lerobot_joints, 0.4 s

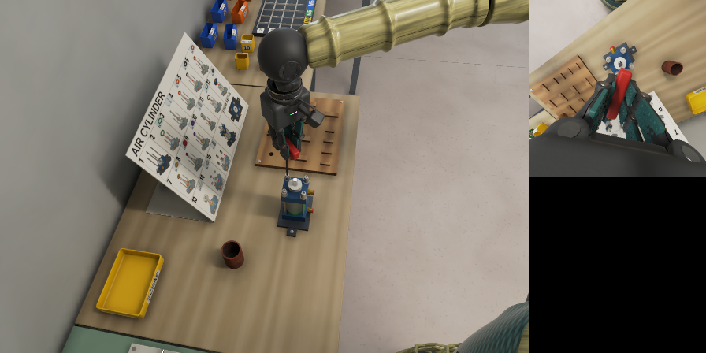R joints 151 35 45 100 -44 -83 71, 673 -188 256, 0 1 -100, 47 88 0, 17. Torso joints 453. Base. Camera 403 276 921, 33 -46 -83, -86 -51 -7
{"j1.pos": 151.1, "j2.pos": 34.9, "j3.pos": 45.4, "j4.pos": 100.4, "j5.pos": -44.0, "j6.pos": -83.5, "j7.pos": 70.9, "grip.pos": 15, "t1.pos": 453.1, "forward.pos": 0.0, "left.pos": 0.0, "turn_left.pos": 0.0}

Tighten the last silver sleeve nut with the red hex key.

{"j1.pos": 157.5, "j2.pos": 28.1, "j3.pos": 34.1, "j4.pos": 100.1, "j5.pos": -35.5, "j6.pos": -77.7, "j7.pos": 113.9, "grip.pos": 0, "t1.pos": 452.2, "forward.pos": 0.1, "left.pos": 0.1, "turn_left.pos": 0.0}
